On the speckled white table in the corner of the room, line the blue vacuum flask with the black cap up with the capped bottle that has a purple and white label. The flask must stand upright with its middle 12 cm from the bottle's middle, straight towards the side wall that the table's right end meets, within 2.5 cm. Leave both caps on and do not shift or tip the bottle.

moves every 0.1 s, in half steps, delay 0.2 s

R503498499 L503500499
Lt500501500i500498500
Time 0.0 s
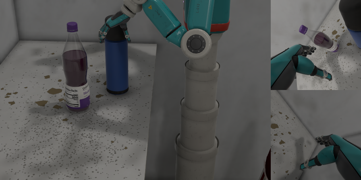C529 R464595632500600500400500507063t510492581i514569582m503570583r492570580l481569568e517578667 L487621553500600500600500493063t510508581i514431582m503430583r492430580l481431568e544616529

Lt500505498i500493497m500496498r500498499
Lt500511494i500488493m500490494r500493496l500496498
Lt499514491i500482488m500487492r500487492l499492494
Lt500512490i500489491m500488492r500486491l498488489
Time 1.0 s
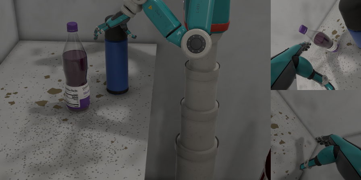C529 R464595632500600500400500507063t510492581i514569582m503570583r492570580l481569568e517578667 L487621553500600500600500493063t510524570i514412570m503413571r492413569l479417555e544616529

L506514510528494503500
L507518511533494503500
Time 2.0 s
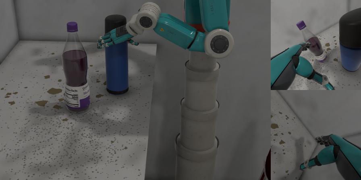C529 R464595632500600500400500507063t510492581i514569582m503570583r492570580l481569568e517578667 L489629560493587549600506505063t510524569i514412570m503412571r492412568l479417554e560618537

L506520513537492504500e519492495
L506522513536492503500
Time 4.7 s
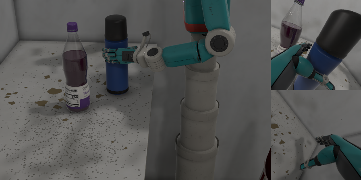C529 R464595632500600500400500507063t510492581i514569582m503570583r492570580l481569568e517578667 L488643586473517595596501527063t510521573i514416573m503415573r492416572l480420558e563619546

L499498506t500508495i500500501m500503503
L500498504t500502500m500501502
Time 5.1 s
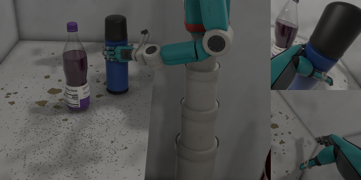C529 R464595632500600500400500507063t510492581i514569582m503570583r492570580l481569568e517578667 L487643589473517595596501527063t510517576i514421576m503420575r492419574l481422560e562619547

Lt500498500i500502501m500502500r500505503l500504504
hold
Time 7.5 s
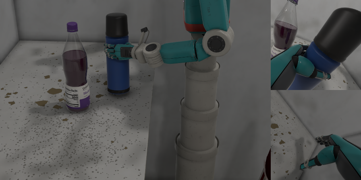C529 R464595632500600500400500507063t510492581i514569582m503570583r492570580l481569568e517578667 L487640589473517595596501527063t509505581i513427581m502428581r491428579l481430566e562619546

L503486499t504464497i500523504m501511501r501507502
hold
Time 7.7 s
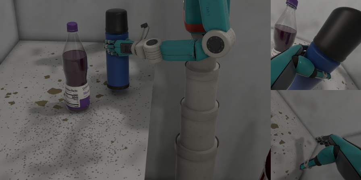C529 R464595632500600500400500507063t510492581i514569582m503570583r492570580l481569568e517578667 L487637589473517595596501527063t509505581i514427581m502428581r491428579l481430566e561619542

L501498498t504462496i500525504m501512501
Lt503460495r501508502
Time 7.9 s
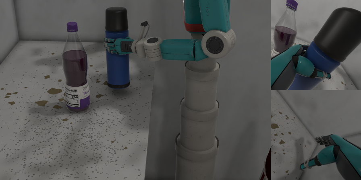C529 R464595632500600500400500507063t510492581i514569582m503570583r492570580l481569568e517578667 L487636589473517595596501527063t509505581i514427581m502428581r491428579l481430566e561618540

Lt503459494i499526503m501512501
Lt503458494i499526503r500508502
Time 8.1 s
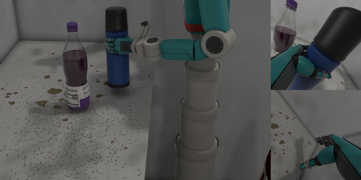C529 R464595632500600500400500507063t510492581i514569582m503570583r492570580l481569568e517578667 L487636589473517595596501527063t510505581i514428581m502429581r491428580l481430566e561618540

Lt504456493m501512501
Lt505455492i500526502
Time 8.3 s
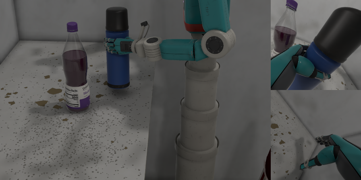C529 R464595632500600500400500507063t510492581i514569582m503570583r492570580l481569568e517578667 L487636589473517595596501527063t509505581i514430581m502430582r491429580l481430566e561618540

L503498499t505453491i500527502r501508502l500501501e504502514
L500498500500496500500t505452490m501513500e504504521
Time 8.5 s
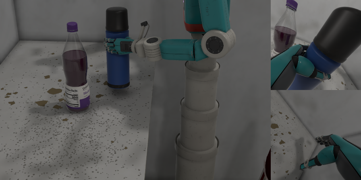C529 R464595632500600500400500507063t510492581i514569582m503570583r492570580l481569568e517578667 L487636589473517595596501527063t509506581i513430581m502430582r491429580l481430566e561618540

L491498499500488500500t504451489i500529502r501509502e496504514
L481498500500480500500t504450488r501510502l500501501e488506509
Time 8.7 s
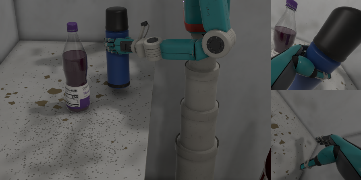C529 R464595632500600500400500507063t510492581i514569582m503570583r492570580l481569568e517578667 L487636589473517595596501528063t510505581i513429581m502429582r491429580l481430567e562618541

L471500502500470500500t504449487i500531502m501515501l500502501e479506511
L464500502500464500500t504448485m501515500e467508508
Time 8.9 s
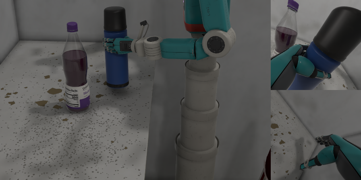C529 R464595632500600500400500507063t510492581i514569582m503570583r492570580l481569568e517578667 L485636589468517593595501533063t510505581i513429581m502429581r491429580l481431567e562619543

L461500503500462500500t505446484i500532501l500502501e461508512
L460502504500460500500e460508520
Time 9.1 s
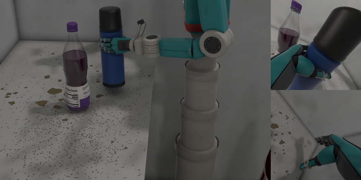C529 R464595632500600500400500507063t510492581i514569582m503570583r492570580l481569568e517578667 L481636590457517589590501544063t510506581i514429581m502429581r491429580l481431567e560619544

L460498504500460500500e458508528
L460498504500460500500e455506534
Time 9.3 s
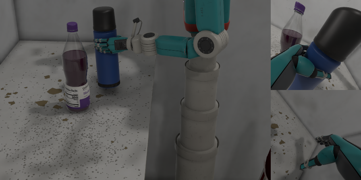C529 R464595632500600500400500507063t510492581i514569582m503570583r492570580l481569568e517578667 L477636590445517582583500556063t509506581i514429581m502429581r491429580l481431568e557620545

L459498503500460500500t505444483e450502538
L459498503500460500500e447498543
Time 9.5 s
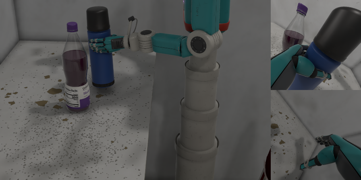C529 R464595632500600500400500507063t510492581i514569582m503570583r492570580l481569568e517578667 L472636590434517573574500567063t509507581i514430581m502429581r491429580l481432568e553621548

L459498503500460500500e446494547
L460498504500462500500e442490547
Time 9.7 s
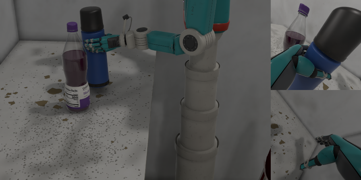C529 R464595632500600500400500507063t510492581i514569582m503570583r492570580l481569568e517578667 L467636591424517562563500578063t509507581i514430581m502429581r491429580l481432568e548621551

L465502505500466500500e442486543
L473506503500472500500e447482538
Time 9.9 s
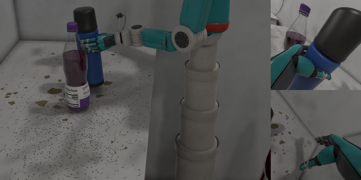C529 R464595632500600500400500507063t510492581i514569582m503570583r492570580l481569568e517578667 L462636591415517550551500586063t509507581i514430581m502429581r491429580l481432568e542621556

L481510500500480500500e457480530
L488512500500488500500e465482524
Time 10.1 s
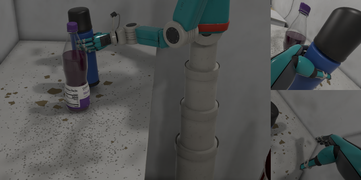C529 R464595632500600500400500507063t510492581i514569582m503570583r492570580l481569568e517578667 L458637592410517540541500591063t509507581i514430581m502429581r491429580l481432568e537619561

L495516497500494500500i499531501m502515500l499501501e472486516
L499516497500496500500e477488512
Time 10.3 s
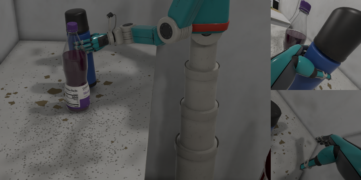C529 R464595632500600500400500507063t510492581i514569582m503570583r492570580l481569568e517578667 L456639592408517534535500594063t509507581i514430581m502429581r491429580l481432568e532618564

L502514497e482492508
L502510497t506444483l499504502
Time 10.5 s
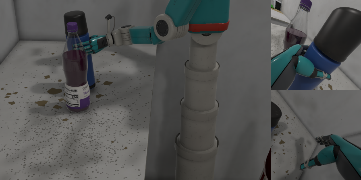C529 R464595632500600500400500507063t510492581i514569582m503570583r492570580l481569568e517578667 L455641592407517532533500594063t509507581i513430581m502429581r491429580l481431568e530616566

hold
hold
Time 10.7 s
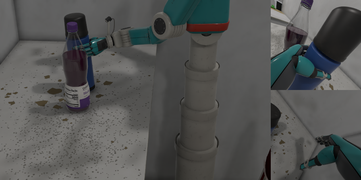C529 R464595632500600500400500507063t510492581i514569582m503570583r492570580l481569568e517578667 L455642592407517532532501595063t509507581i513430581m502429581r491429580l480431568e528615566

Ll500501500
hold
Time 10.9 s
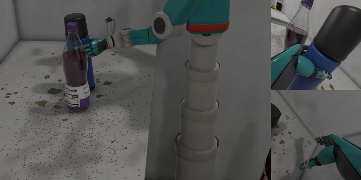C529 R464595632500600500400500507063t510492581i514569582m503570583r492570580l481569568e517578667 L455642591407517532532501595063t511507581i514430581m503429581r492429580l480432568e528615566

L503502499t503447487i499528502m500513500r501509502
Lt500474501i499512503m500506501r500504501
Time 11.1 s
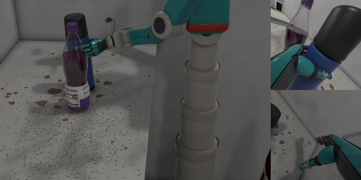C529 R464595632500600500400500507063t510492581i514569582m503570583r492570580l481569568e517578667 L455642591407517532532501595063t511507581i514429581m503429581r492429580l480432568e527615567

Lt499501500i499500500m500499500r500499500l499500500
Lt499504499i499499499m500498499r500498499l499498499
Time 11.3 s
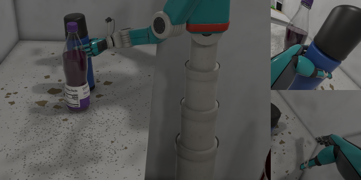C529 R464595632500600500400500507063t510492581i514569582m503570583r492570580l481569568e517578667 L455642592407517532532501595063t512506581i514429581m503429581r492429580l481432568e527615567

Lt499505498i499497497m500496497r500496497l499496498
Lt499509496i500488492m500488492r500489492l499489491
